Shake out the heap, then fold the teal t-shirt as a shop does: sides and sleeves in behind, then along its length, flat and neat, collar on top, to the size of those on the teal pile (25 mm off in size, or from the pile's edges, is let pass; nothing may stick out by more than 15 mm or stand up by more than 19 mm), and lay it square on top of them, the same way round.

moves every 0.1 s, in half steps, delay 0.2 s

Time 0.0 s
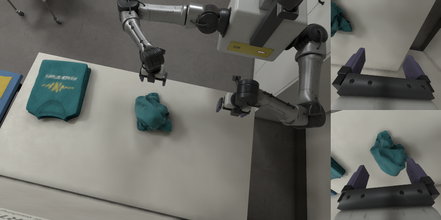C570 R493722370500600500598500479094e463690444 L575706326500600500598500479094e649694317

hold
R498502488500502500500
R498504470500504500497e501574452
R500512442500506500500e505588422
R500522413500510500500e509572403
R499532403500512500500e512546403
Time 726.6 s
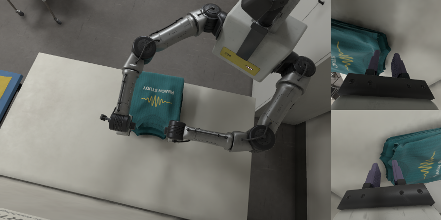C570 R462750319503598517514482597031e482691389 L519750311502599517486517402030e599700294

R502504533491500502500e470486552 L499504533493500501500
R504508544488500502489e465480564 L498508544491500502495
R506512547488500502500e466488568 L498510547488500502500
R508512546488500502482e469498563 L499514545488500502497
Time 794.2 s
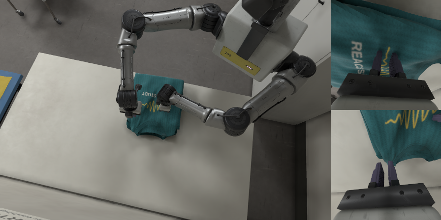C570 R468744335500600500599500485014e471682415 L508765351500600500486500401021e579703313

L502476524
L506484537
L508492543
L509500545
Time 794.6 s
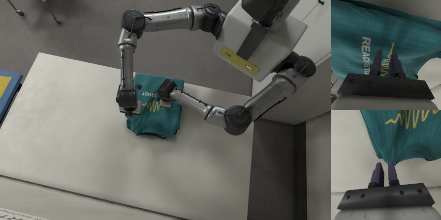C570 R468744335500600500599500485014e471682415 L509758354500600500486500401021e579699313

L508510543
L507520533
L505526522
L502528509
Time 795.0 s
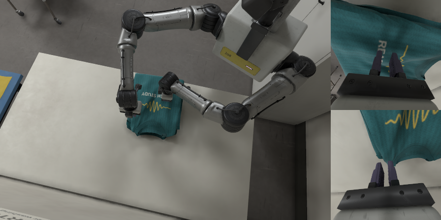C570 R468744335500600500599500485014e471682415 L511759363500600500486500401021e577699316

L500530503
L500526503
L500518503
L500508500
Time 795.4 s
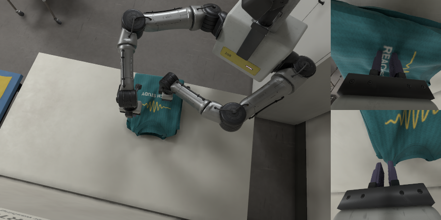C570 R468744335500600500599500485014e471682415 L511765366500600500486500401021e576703318

hold
L500494500
L500484500
L501472502
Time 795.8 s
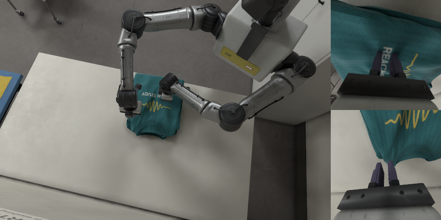C570 R468744335500600500599500485014e471682415 L511767366500600500486500401021e576704318

L502466506
L503468516
L504476526
L504484536
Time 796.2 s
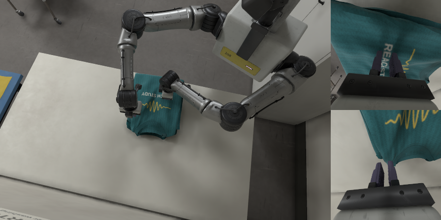C570 R468744335500600500599500485014e471682415 L512761367500600500486500401021e576701317

L505492543e487490519
Re500498500 L505502546e483494523
L504512544
L502518533
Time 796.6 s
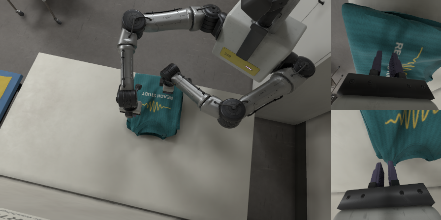C570 R468744335500600500599500485014e471683416 L512758375500600500486500401021e574699320

L501528520
L502530509
L501532504
L500526503
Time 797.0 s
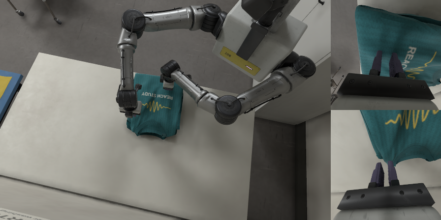C570 R468744335500600500599500485014e471682415 L513762381500600500486500401021e571701325

L498516501
L500508500
hold
hold
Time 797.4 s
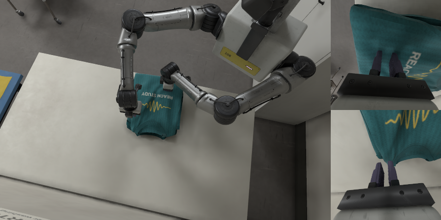C570 R468744335500600500599500485014e471682415 L513767381500600500486500401021e571704326

L503490500500502500500
L504474499500502500505
L506452498
L510436494500500500504
L523432483e514454473
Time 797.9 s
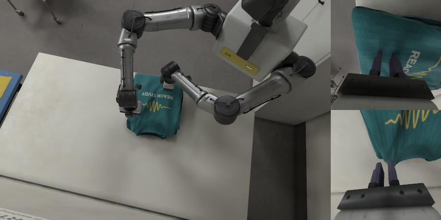C570 R468744335500600500599500485014e471682415 L513765381500600500485500401021e571703325

L538434470
L553440460499500498503
L559452455499500498506
L560466454502498499500
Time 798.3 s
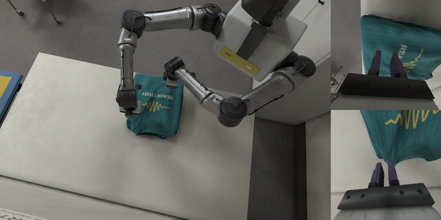C570 R468744335500600500599500485014e471682415 L517752379499600500485500401025e574694319

L559478455502496499509
L559486458502496499500e548482451
L559492458499494498500e549486453
L557494456499492498500e552492453
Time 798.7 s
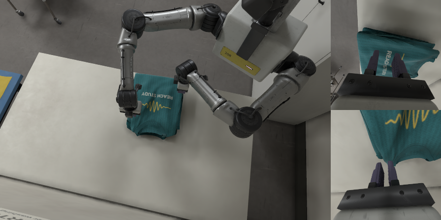C570 R468744335500600500599500485014e471682415 L531742368500600500486500401034e584689307

L559492458500492500505e556494452
L560494457502494499500e560494454
L560494457502494499503
L562496455499492498500
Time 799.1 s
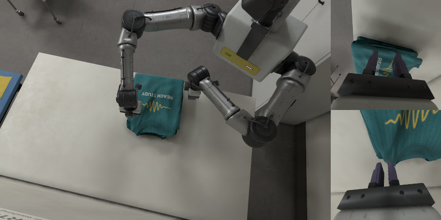C570 R468744335500600500599500485014e471682415 L542741360500600500491500400038e595687297

L562494455499492498503
L562496455500494500500
L563494454500494500503
L565496453499492498500
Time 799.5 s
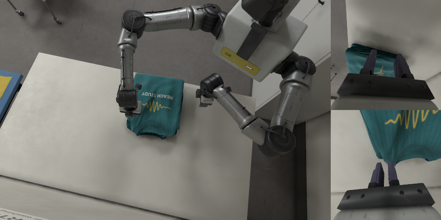C570 R468744335500600500599500485014e471682415 L556739350500600500497500400045e609686288

L566496451500492497503
L568498453502492499500
L569498452500492500503e595496479
L571498450500494500500e602494484
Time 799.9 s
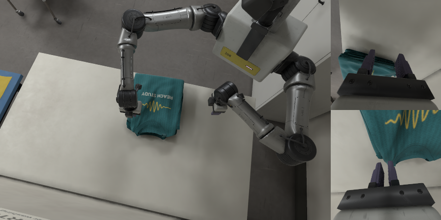C570 R468744335500600500599500485014e471682415 L568739341500600500501500400051e626686281

L571496450500494500503
L572498449499492498500
L571500447499492498500
L565500453499494498500
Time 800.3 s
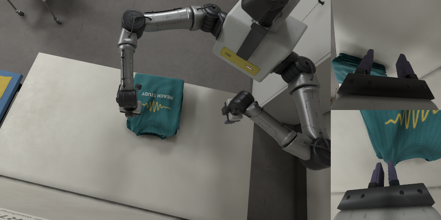C570 R468744335500600500599500485014e471682415 L585738329499600500507500400057e648686277

L558500461502496499503
L542500472500496500500
L524500482
L509500492
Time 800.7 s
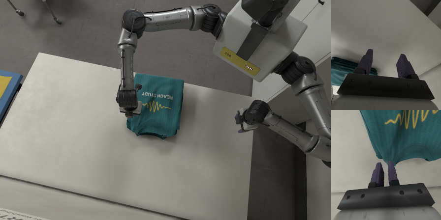C570 R468744335500600500599500485014e471682415 L599738319500600500512500401060e670688278

hold
hold
L500500500
R503500500500500500503
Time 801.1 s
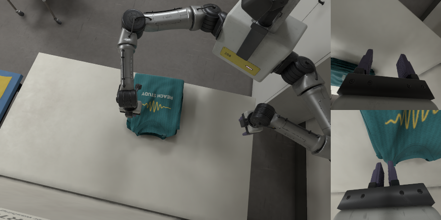C570 R468744335500600500599500485014e471682415 L603738317500600500513500401060e675688279

R507500502498504501500
R514500504500510503509
R525500508498516504500
R538500510497522503515
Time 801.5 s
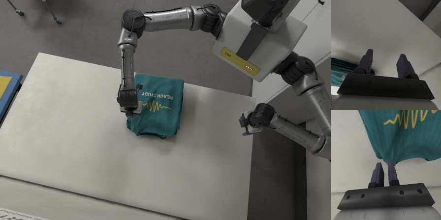C570 R469744335499600499599501483014e471682416 L603738317500600500513500401060e675688279

R542500512497526503500
R542500512498526504506
R540500510497526505500
R543500511495526504506
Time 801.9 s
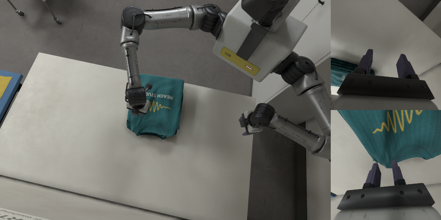C570 R476744338497600498594503467034e470680418 L603738317500600500513500401060e675688279

R543500511497526503500e503484500
R542500512497526503506
R542500512497526503500
R542502512498526504506
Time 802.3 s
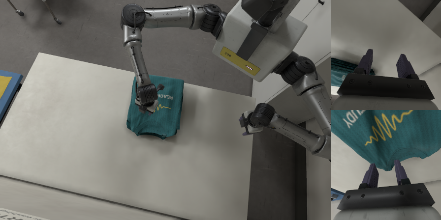C570 R485744340493600497586505449046e470678419 L603738317500600500513500401060e675688279

R543502511497526505500
R543500511495526504507
R543500511497526503500
R543502511498524504506
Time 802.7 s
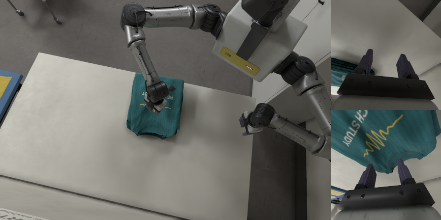C570 R495744342489599496574506433058e471676418 L603738317500600500513500401060e675688279

R543502511498524504500
R543502511497526503504
R543502511495526504500
R546502511495526504504e512486477
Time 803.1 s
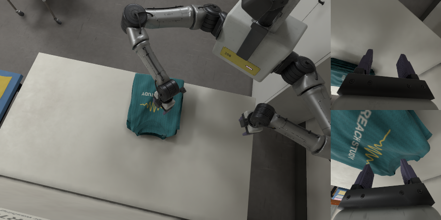C570 R504744345485599496560506421071e472675415 L603738317500600500513500401060e675688279

R550502512498526504500
R553504513498526504503
R557506512497526503500
R559508513497526503503
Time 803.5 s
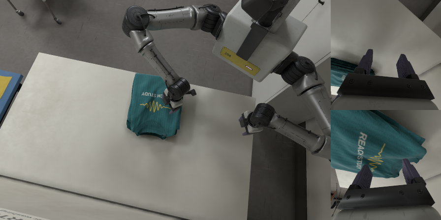C570 R514745347481598497543506410079e474672410 L603738317500600500513500401060e675688279

R559510513498526504500
R559512513497526505504
R557514512495526504500
R553516513497526503503
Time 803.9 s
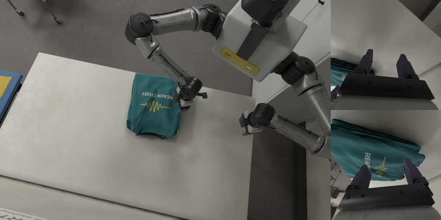C570 R526747350478597499525505403085e478672402 L603738317500600500513500401060e675688279

R547518512497526503500
R542518509497526503503e530504456
R535520507497526505500e526506459
R525522505497524505500e521510466
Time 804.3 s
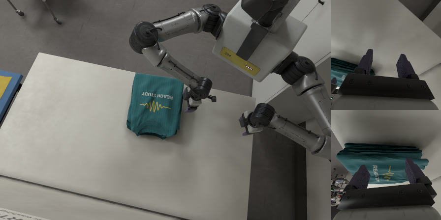C570 R537750353475597501506502400092e483674392 L603738317500600500513500401060e675688279

R515526505497522503500
R505532503498518501500
R497552503
R493570501
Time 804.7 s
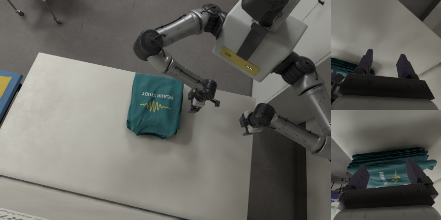C570 R542755354473596503488500401092e488676385 L603738317500600500513500401060e675688279

R488582502
R486584502e488586505
R483572501e480592520 Le498494501
R481558503e481578524
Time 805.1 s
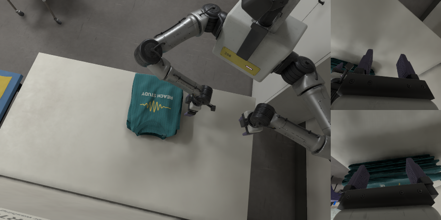C570 R540771354472596504486500401092e488686382 L603738317500600500513500401060e675688279

R484538503e484554524
R490526503e491542518
R496510501
hold
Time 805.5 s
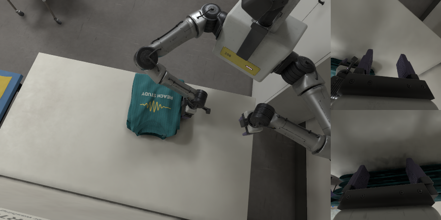C570 R537782354473596504486500401092e484702386 L603738317500600500513500401060e675687279

hold
hold
R500500500500502500500
R497498500
R494498500
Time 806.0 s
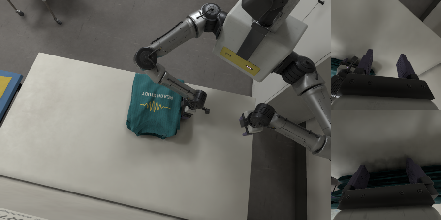C570 R536783354472596504486500401092e483705388 L603738317500600500513500401060e675687279

R490500501
R488500502
R486500502
R481500503
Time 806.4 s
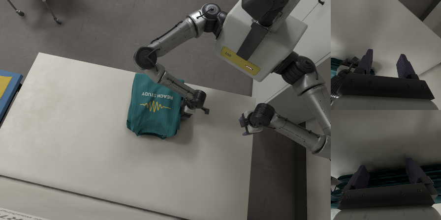C570 R535782354473596504485500401092e483704388 L603738317500600500513500401060e675687279

R479500503
R480500504
R481500503
R481500503
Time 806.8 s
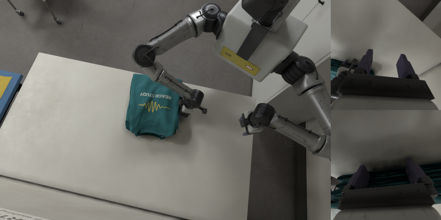C570 R532782355473596504485500401092e481704391 L603738317500600500513500401060e675687279

R481500503
R479500503
R479500503
R481500503
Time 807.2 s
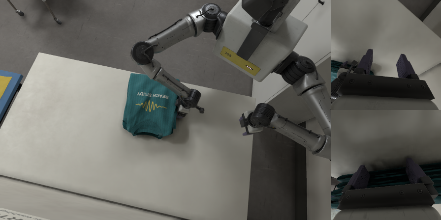C570 R528782356473596504485500401092e479703394 L603738317500600500513500401060e675687279

R481500503
R481500503
R484500503
R487500503
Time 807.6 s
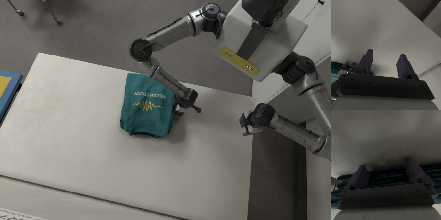C570 R524782356473596504486500401092e477702397 L603738317500600500513500401060e675687279

R488500502e495492507
R493500501
R496500501
hold
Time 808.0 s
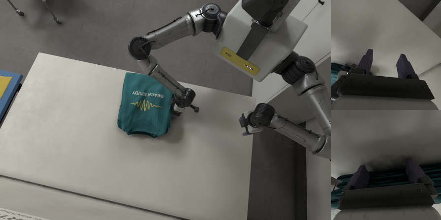C570 R521782357473596504485500401092e476702399 L603738317500600500513500401060e675687279

R497500500
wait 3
R497500500
R496500501
R491500502
R486500502
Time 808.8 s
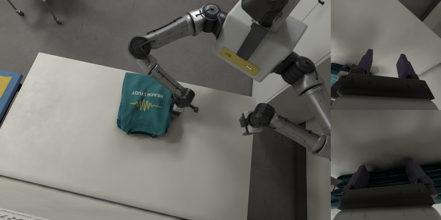C570 R521782357473596504485500401092e476701400 L603738317500600500513500401060e675687279

R480500501
R474500504
R470500505
R465500506
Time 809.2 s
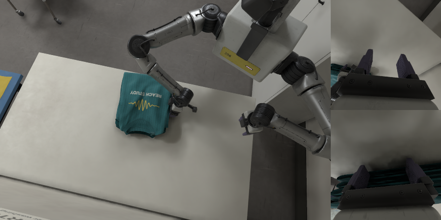C570 R518782357473596504485500401092e475701401 L603738317500600500513500401060e675687279

R464500507
R461500507e488490529
R463500506e490486525
R463500506500498500500
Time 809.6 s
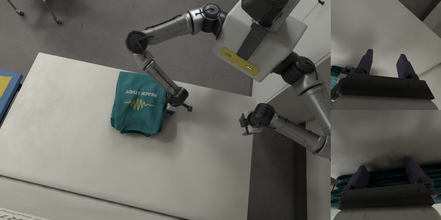C570 R512782358473596504486500401092e473700407 L603738317500600500513500401060e675687279

R463500506
R463500506
R464500507
R461500507
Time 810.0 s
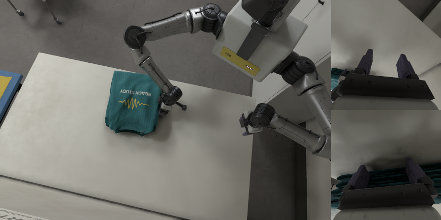C570 R504782359473596504487500401092e471698412 L603738317500600500513500401060e675687279

R461500507
R463500506
R464500507
R463500506
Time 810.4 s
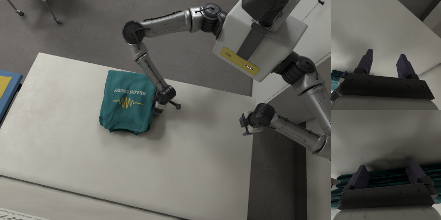C570 R496782361473596504487500401092e469697418 L603738317500600500513500401060e675687279

R463500506e494490521
R463500506e496490520
R463500506e496494520
R463500506
